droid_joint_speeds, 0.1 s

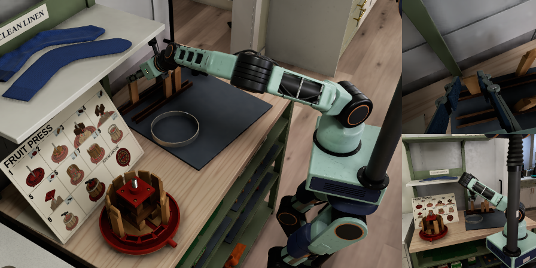R joints -39 58 -66 94 94 23 135, 757 -112 160, 70 -32 -64, -42 -91 -1, 39. Torso joints 385. Base. Camera 155 1094 1108, 21 -70 -68, -96 -28 0

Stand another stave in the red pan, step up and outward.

[0.18, 0.15, 0.11, -0.21, 0.03, -0.01, 0.05, 0.72, 0.001, 0.000, 0.000, 0.00]
